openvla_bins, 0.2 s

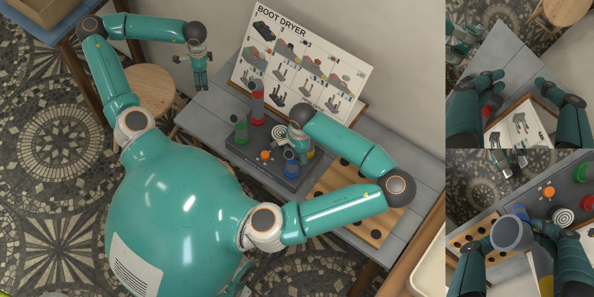R 215 18 1665, 3 43 90, -41 -82 41, 28, tips 0 -22 144, 12 24 146, -12 22 145. L -67 -234 1852, 6 45 89, -2 -89 45, 50, tips 0 34 145, 12 -33 146, -12 -33 147. Base. Camera 1701, -6 -44 -89

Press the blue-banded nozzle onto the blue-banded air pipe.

128 131 132 128 128 128 25 128 134 124 128 125 127 128 124 126 128 128 128 128 128 128 101 128 128 128 128 128 128 128 128 128 128 128 128
